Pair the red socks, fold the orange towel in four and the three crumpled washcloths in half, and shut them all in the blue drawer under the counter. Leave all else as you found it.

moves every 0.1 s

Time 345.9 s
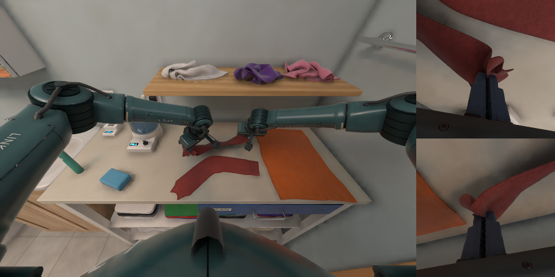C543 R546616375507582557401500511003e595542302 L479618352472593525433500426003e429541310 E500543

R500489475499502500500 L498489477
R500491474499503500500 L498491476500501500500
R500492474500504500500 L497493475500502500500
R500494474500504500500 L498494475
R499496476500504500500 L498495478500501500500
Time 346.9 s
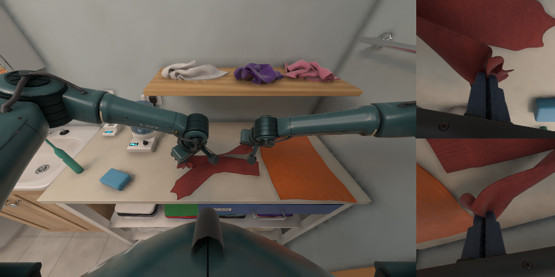C543 R546611355511583555402500519003e603538296 L477613333473593525430499428003e422536308 E500543

L500500500
hold
hold
hold
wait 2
R501503497 L499504498
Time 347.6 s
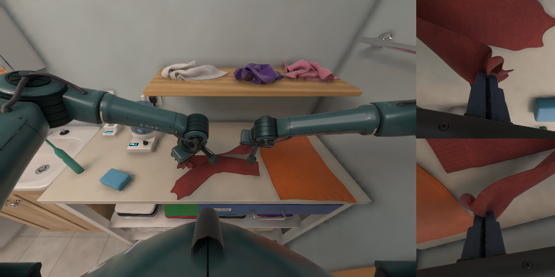C543 R546611355511582555402500520003e602537296 L477613333473593525430499428003e422536308 E500543

R501508494 L499508495501500500500
R502512491 L498513492
R502515489 L498515490
R502516488501499500500 L498517489
R502518488 L499517490
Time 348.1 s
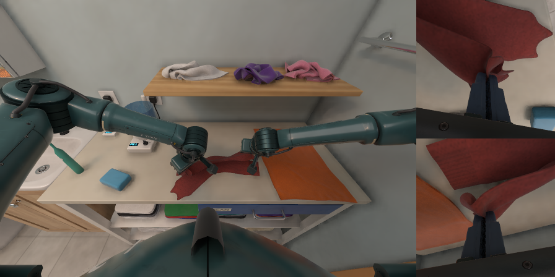C543 R547618350511582556402500519003e603541296 L476620328473593526430500428003e422540309 E500543

R501518489 L500518490501500501500
R500518490 L500518490
R499518490 L501518491
R498518490 L501518492
R498516492 L502516493
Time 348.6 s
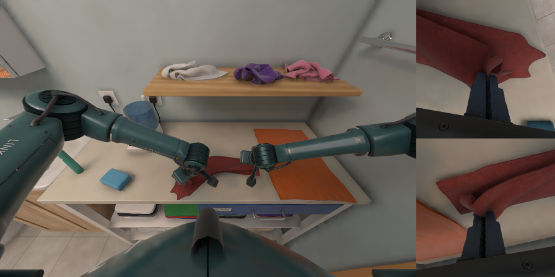C543 R546628345511582556402500519003e603546296 L477630323472592526431500428003e424545309 E500543

R498513494 L502513494
R499510496 L501510495
R499508497 L501508496
hold
hold
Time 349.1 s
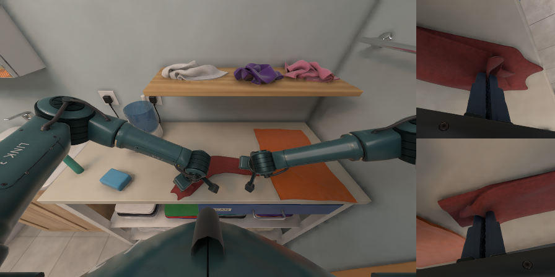C543 R546632343511582556402500519003e602550296 L477634322472592527430500428003e425549310 E500543

hold
R501502500500500500539 L499502499499500499539
R502504499 L498504499
R504503499 L497503497
R505501499 L497501496
R506500499 L496500496
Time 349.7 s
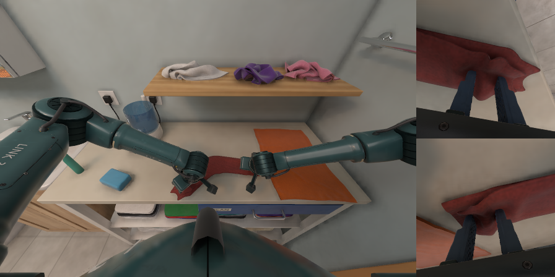C543 R547633343511582556402500519032e603550296 L476635320473593526431500428031e424549309 E500543

R506500499 L496500496
R505500499 L496500496
R505500499 L497500496
R504497499 L497498497
R503493500 L498494498
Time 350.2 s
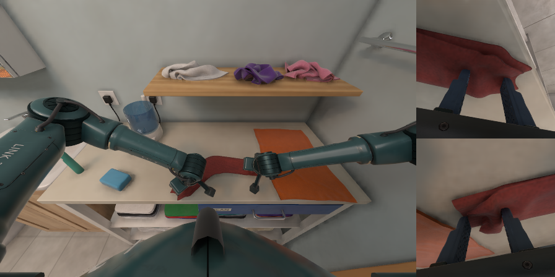C543 R550632342511582556402500519042e606549294 L474634318473593526430500428042e422549309 E500543

R502487500 L498487499
R502481500 L498480499
R503473500e504493498 L499473498e495480498
R503468500e506478494 L499468498
R503466500e504477494 L498467498
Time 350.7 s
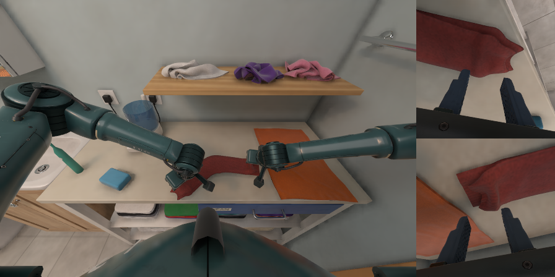C543 R551621342511582556402500519042e609543291 L474623318473593526430500428042e420540308 E500543

R502470500 L498470499
R502484499 L499483499
R501493501 L500493500
hold
hold
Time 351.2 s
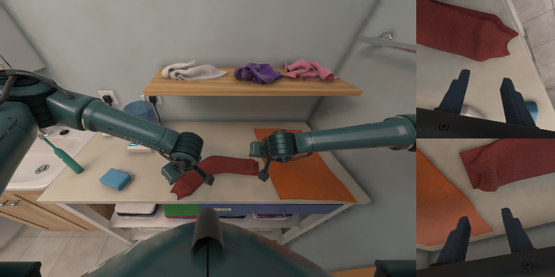C543 R552613342511582556402500519042e611538289 L473615317473593526430500428042e418535307 E500543

hold
hold
B496500500
B484500500
B468500500
B454500500
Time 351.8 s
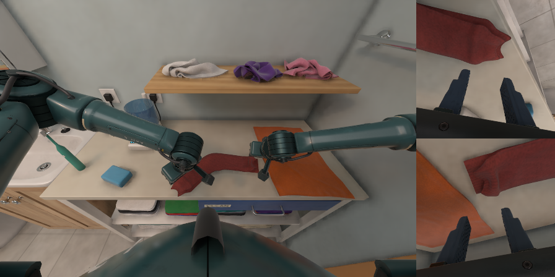C543 R552613342511582556402500519042e611538288 L473615317473593525431499428042e418535306 E500543

B446500499
B444500499
R500500500 B448500500
B458500500
B473500500
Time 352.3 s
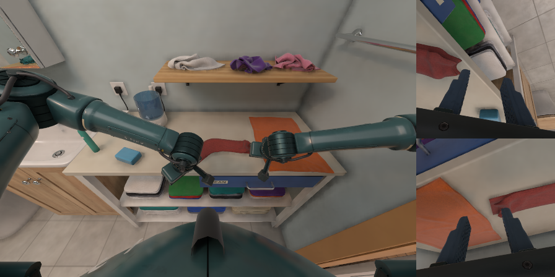C543 R552612342511582557402500519042e611538290 L473615318473593526430500428042e418536308 E500543

hold
hold
hold
hold
hold
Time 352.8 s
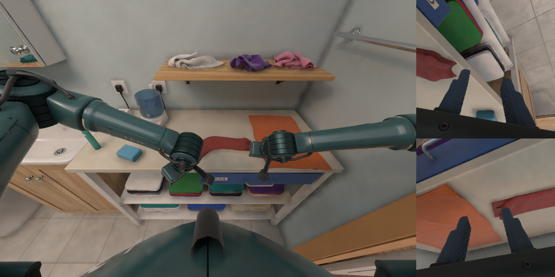C543 R552613342511582556402500519042e611538289 L473615317473593526430500428042e418536307 E500543

hold
hold
R501502496500503503493
R502503492499507505500
R503505487499511508493
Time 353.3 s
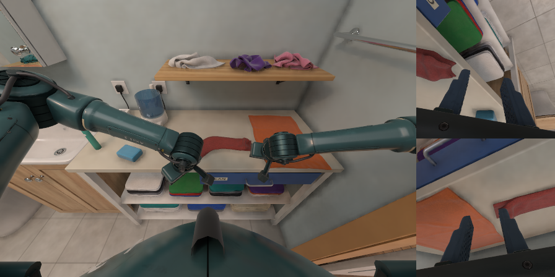C543 R552613340510583556403496523035e612539288 L473615317473593526430500428042e418536307 E500543

R503507485499513510495
R504509484499514512500
R504509485499514512500
R504511486499514512500
R503512488498514511500
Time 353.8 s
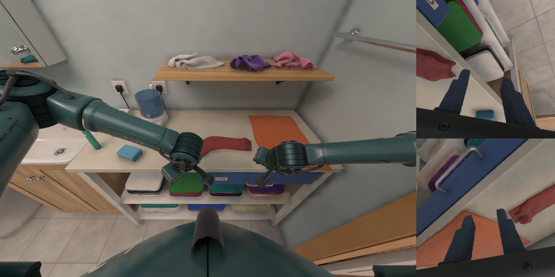C543 R554618333506585552414478546030e617544283 L473615317473593526430500428042e418536307 E500543

R503512489498514511500
R503513490499515511500
R503514492499514512500
R503514495499514512500
R504514497499515511500
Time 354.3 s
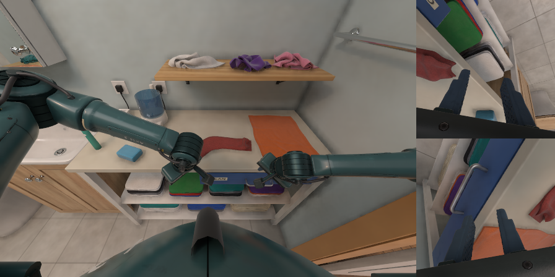C543 R556625328501587549435463567030e620550278 L473615317473593526431500428042e418536307 E500543

R504515498499515510500e501506497
R504517498498515509500e500508498
R503518499498516508500e499510500
R503520499498517508500e498511501
R503521499498516508500
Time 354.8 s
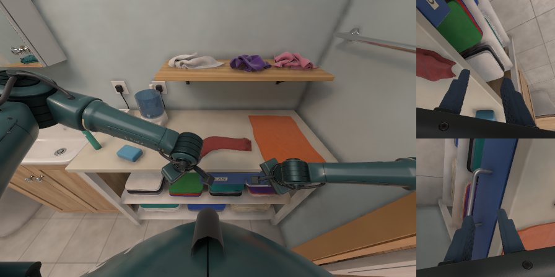C543 R558634327501589546464457583030e620554277 L473615317473593526430500428042e418536307 E500543

R504522499498516508500
R504523499498516508500
R503522499498514508500
R502519499498512506500
R501514499499509505500
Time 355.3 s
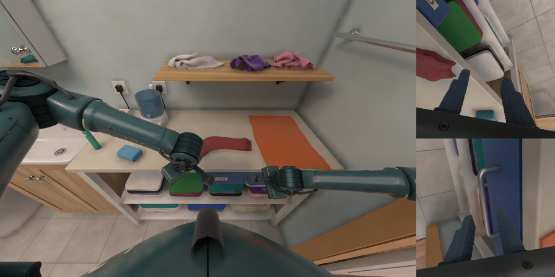C543 R560645327500590543493457590030e619561277 L473615317473593526430500428042e418536307 E500543

R501510499499506503500
R501505500500503502500
R500502500500501501500
hold
hold
R500501501
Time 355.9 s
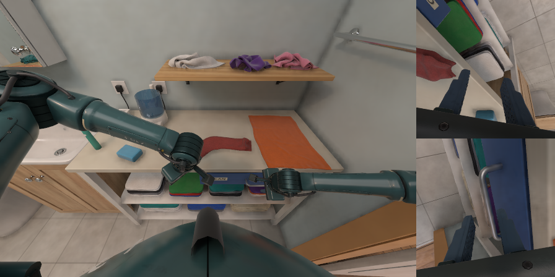C543 R560648327500591542500458591030e619562277 L473615317473593526430500428042e418536307 E500543

R500502502
R500504503
R501504504
R501504504
R500504504
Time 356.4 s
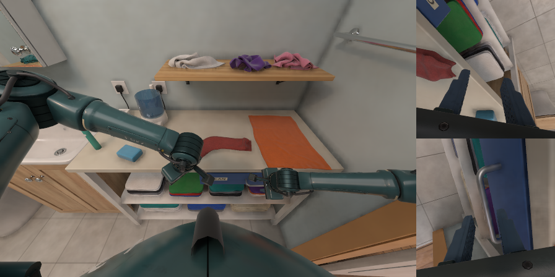C543 R560650329500591542500458591030e618563277 L473615317473593526430500428042e418536307 E500543

R500505504
R501505504
R500505503
R500505503
R500505503
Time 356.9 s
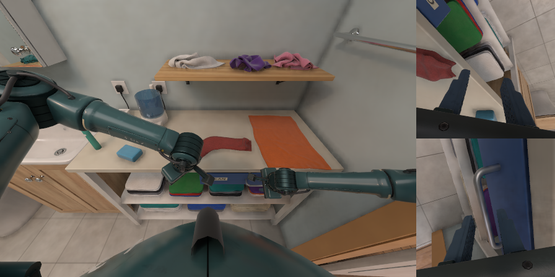C543 R560652331500591542500458591030e617564278 L473615317473593526430500428042e418536307 E500543

R501505503
R500505503
R500505503
R500505503
R500505503
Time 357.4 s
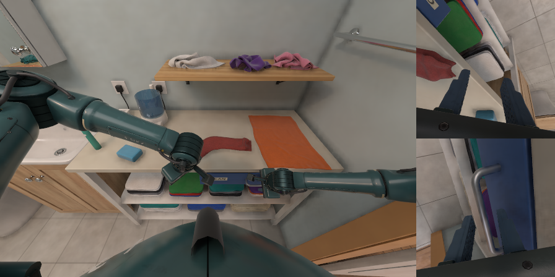C543 R560655332500591542500458591030e616566279 L473615317473593526431500428042e418536307 E500543

R500505503
R500505503e496500505
R500505502
R500505502
R500506502
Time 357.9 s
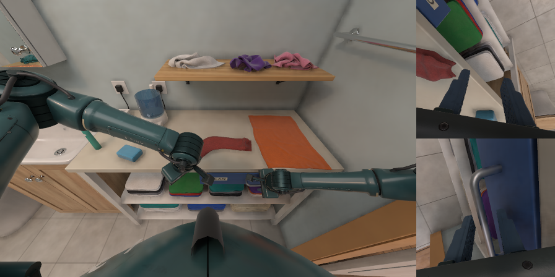C543 R560658334500591542500458591030e615566281 L473615317473593526430500428042e418536307 E500543

R500505503
R500504502
hold
hold
hold
R500500500499500500494
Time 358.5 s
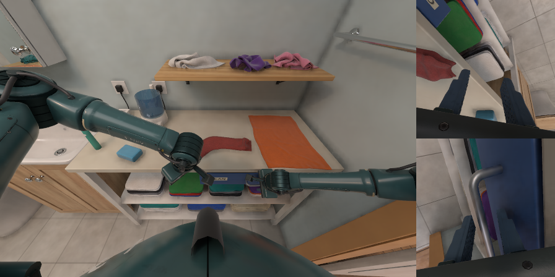C543 R560659334500591542500458591030e614567281 L473615317473593526430500428042e418536307 E500543

hold
hold
R500500500500500500494
hold
R500500500500500500494
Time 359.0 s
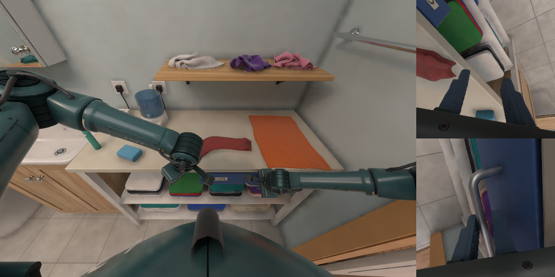C543 R560659334500591542500458591014e614567282 L473615317473593526431500428042e418536307 E500543

hold
R500500500501500500496
hold
R500500501500500500497
hold
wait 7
